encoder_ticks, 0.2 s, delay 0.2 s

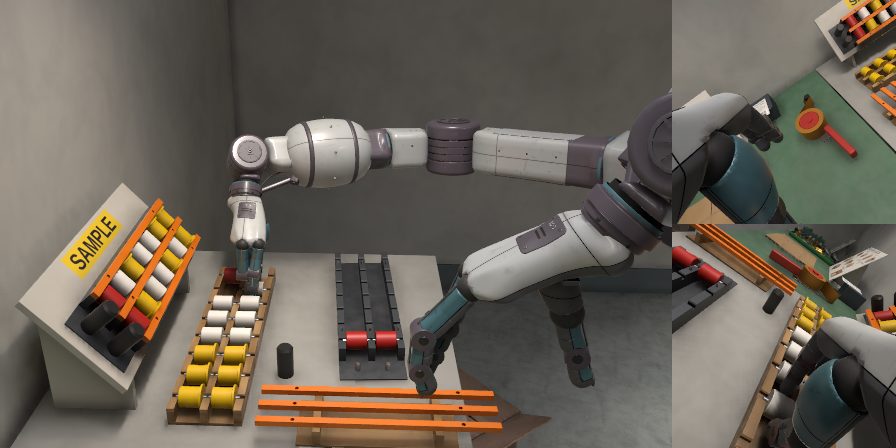R joints 114 42 -79 62 124 -79 -77, 865 -257 43, 0 11 -99, -3 99 11, 18, tips 21 32 153, 23 86 155, 8 55 93. L joints 92 83 -16 130 88 -99 42, 520 398 334, 0 0 -100, -100 0 0, 119, tips 22 14 152, 30 -130 154, 6 -130 154. Torso joints 349. Base. Camera 654 929 726, 4 -91 -42, -100 -4 0
3343,2529,1146,2754,3459,1153,1176,18,21,32,153,23,86,155,8,55,93,3092,2990,1861,3524,3054,926,2526,119,22,14,152,30,-130,154,6,-130,154,349,0,0,2048

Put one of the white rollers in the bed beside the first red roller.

3347,2528,1127,2752,3471,1163,1168,13,21,36,152,23,81,154,8,55,92,3093,2987,1860,3523,3053,924,2526,119,22,14,152,30,-130,154,6,-130,154,349,0,0,2048
